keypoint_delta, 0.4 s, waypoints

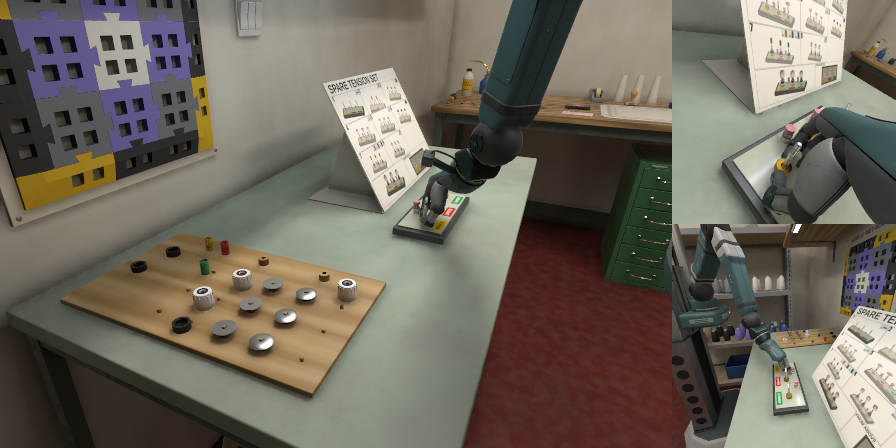R 173 353 772, -33 94 2, 8 1 100, 6, tips 18 31 107, 18 60 108, 7 44 67. Base. Camera 375, 0 42 91, 100 0 0

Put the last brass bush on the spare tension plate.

R501505499499499495499499506t500496501i500504500m500500500 B500500500
